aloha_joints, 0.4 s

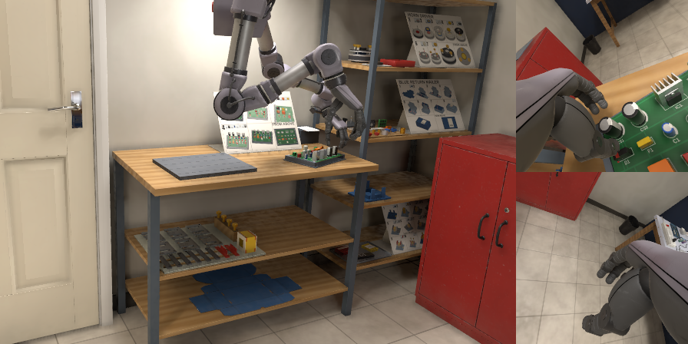R joints -15 3 140 0 -100 0, 313 -288 283, -21 -5 -98, 98 0 -21, 60, tips 15 9 125, 24 84 126, 5 84 125, -14 85 122, -36 84 110. L joints 12 36 56 74 -59 -75, 438 503 73, 0 -1 -100, -77 63 0, 49, tips 15 -15 125, 23 -79 125, 5 -79 126, -11 -40 66, -27 -38 59. Torso joints 659. Base. Camera 41 -1767 564, 2 96 -27, 100 -1 6
[0.206, 0.622, 0.975, 1.287, -1.031, -1.303, 0.51, 0.015, -0.015, 0.125, 0.023, -0.079, 0.125, 0.005, -0.079, 0.126, -0.011, -0.040, 0.066, -0.027, -0.038, 0.059, -0.261, 0.051, 2.443, -0.005, -1.746, 0.001, 0.63, 0.015, 0.009, 0.125, 0.024, 0.084, 0.126, 0.005, 0.084, 0.125, -0.014, 0.085, 0.122, -0.036, 0.084, 0.110, 0.659, 0.000, 0.000, 0.000]

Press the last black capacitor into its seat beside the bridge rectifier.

[0.116, 0.713, 1.225, 1.268, -1.138, -1.191, 0.73, 0.015, -0.005, 0.125, 0.024, -0.089, 0.125, 0.005, -0.089, 0.126, -0.011, -0.040, 0.065, -0.027, -0.038, 0.058, -0.259, 0.043, 2.441, -0.010, -1.745, -0.005, 0.63, 0.015, 0.009, 0.125, 0.024, 0.084, 0.126, 0.005, 0.084, 0.125, -0.015, 0.086, 0.122, -0.036, 0.084, 0.110, 0.659, 0.000, 0.000, 0.000]
